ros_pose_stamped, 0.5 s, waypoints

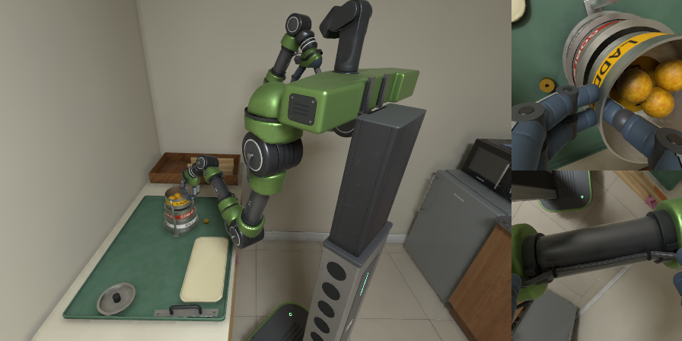R 276 -197 1513, 0 0 -100, 100 0 0, 126, tips 0 -75 146, 12 74 147, -12 74 147. L 618 180 1010, 21 9 -97, 90 38 22, 0, tips 0 8 144, 12 -5 146, -12 -5 146. Base. Camera -289 667 1697, 61 -63 -48, -71 -70 3
right_pose: {position: {x: 0.2759, y: -0.1974, z: 1.5132}, orientation: {x: -0.707, y: -0.707, z: 0.001, w: 0.001}}
right_gripper: {position: 0.1261}
right_thumb: {thumb_x: 0.0000, thumb_y: -0.0748, thumb_z: 0.1456}
right_index: {index_x: 0.0115, index_y: 0.0736, index_z: 0.1467}
right_middle: {middle_x: -0.0115, middle_y: 0.0736, middle_z: 0.1467}
left_pose: {position: {x: 0.6180, y: 0.1799, z: 1.0096}, orientation: {x: 0.550, y: 0.828, z: 0.093, w: 0.062}}
left_gripper: {position: 0.0000}
left_thumb: {thumb_x: 0.0000, thumb_y: 0.0079, thumb_z: 0.1442}
left_index: {index_x: 0.0115, index_y: -0.0051, index_z: 0.1458}
left_middle: {middle_x: -0.0115, middle_y: -0.0046, middle_z: 0.1458}
base: {forward: 0.0000, left: 0.0000, turn_left: 0.000}

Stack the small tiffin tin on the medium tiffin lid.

right_pose: {position: {x: 0.2758, y: -0.1972, z: 1.5133}, orientation: {x: -0.707, y: -0.707, z: 0.001, w: 0.001}}
left_pose: {position: {x: 0.6168, y: 0.1808, z: 0.9911}, orientation: {x: 0.550, y: 0.827, z: 0.095, w: 0.064}}
left_gripper: {position: 0.0004}
left_thumb: {thumb_x: 0.0000, thumb_y: -0.0162, thumb_z: 0.1289}
left_index: {index_x: 0.0115, index_y: 0.0148, index_z: 0.1349}
left_middle: {middle_x: -0.0115, middle_y: 0.0159, middle_z: 0.1348}
